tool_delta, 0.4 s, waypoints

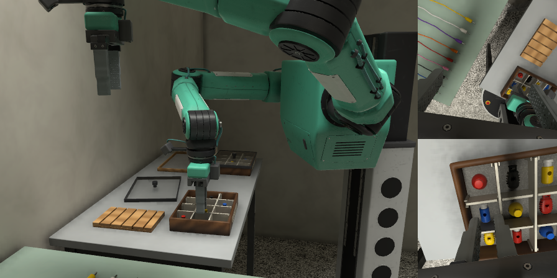R -22 360 815, -1 100 0, 15 0 99, 18. L -181 45 642, 0 100 0, -10 0 99, 110. Camera 419, 0 22 97, 100 1 0

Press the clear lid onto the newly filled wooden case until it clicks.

R551562487500500449514 L500500500500500500500
